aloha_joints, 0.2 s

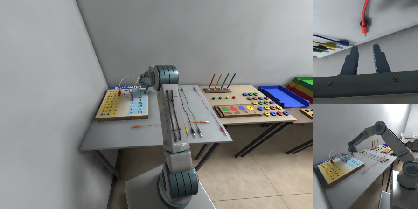R joints 14 42 11 83 -72 45 -79, 733 -209 63, 40 -64 -66, 85 53 0, 26. Torso joints 370. Base. Head -23 43. Camera 0 117 587, 67 -29 -68, -39 -92 0
[0.240, 0.732, 0.193, 1.457, -1.260, 0.787, -1.382, 0.23, 0.370, 0.000, 0.000, 0.000, -0.406, 0.749]

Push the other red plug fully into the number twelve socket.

[0.241, 0.733, 0.192, 1.456, -1.260, 0.786, -1.382, 0.23, 0.370, 0.000, 0.000, 0.000, -0.406, 0.749]
